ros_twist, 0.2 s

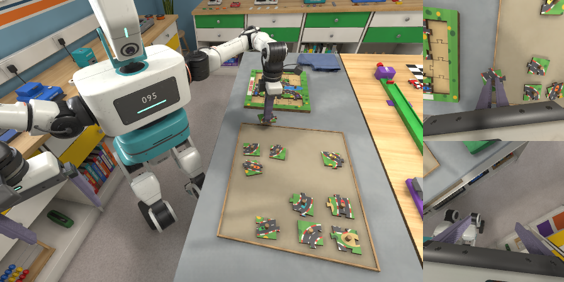R 341 -319 195, 0 0 -100, 0 -100 0, 128. L 281 406 67, 1 0 -100, 82 -58 1, 10. Base. Camera 726 -144 628, -60 36 -71, 58 81 -8

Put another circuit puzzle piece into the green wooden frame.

right_twist: {linear: {x: 0.000, y: 0.000, z: 0.000}, angular: {x: 0.00, y: 0.00, z: 0.00}}
right_gripper: {position: 0.128}
left_twist: {linear: {x: -0.127, y: 0.119, z: 0.030}, angular: {x: 0.02, y: 0.02, z: 1.13}}
left_gripper: {position: 0.000}
cmd_vel: {linear: {x: 0.000, y: 0.000}, angular: {z: 0.00}}
